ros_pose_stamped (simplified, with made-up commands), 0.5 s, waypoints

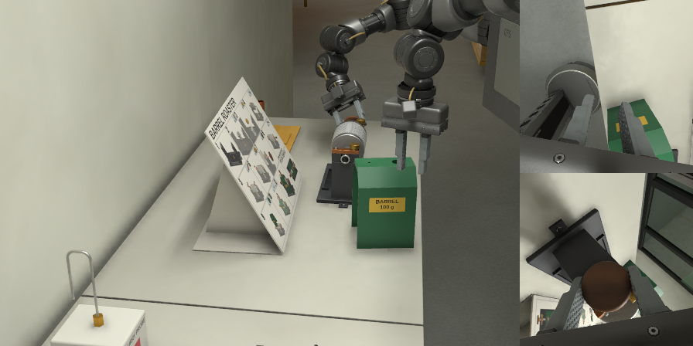R 408 -374 117, -15 77 -62, -83 24 50, 51. L 434 253 249, 0 0 -100, 80 -61 0, 31. Base. Camera 819 1480 754, -8 -92 -38, -100 9 -3
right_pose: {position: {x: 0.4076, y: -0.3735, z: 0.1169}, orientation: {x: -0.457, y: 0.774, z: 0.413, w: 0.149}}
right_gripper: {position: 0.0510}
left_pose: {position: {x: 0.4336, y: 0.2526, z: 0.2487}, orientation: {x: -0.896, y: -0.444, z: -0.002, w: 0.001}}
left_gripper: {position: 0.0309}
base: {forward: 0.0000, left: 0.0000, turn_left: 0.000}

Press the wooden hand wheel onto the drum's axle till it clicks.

right_pose: {position: {x: 0.4046, y: -0.3820, z: 0.1168}, orientation: {x: -0.457, y: 0.774, z: 0.412, w: 0.151}}
right_gripper: {position: 0.0412}
left_pose: {position: {x: 0.4350, y: 0.2525, z: 0.2483}, orientation: {x: -0.896, y: -0.444, z: -0.001, w: 0.000}}
base: {forward: 0.0001, left: 0.0000, turn_left: 0.001}
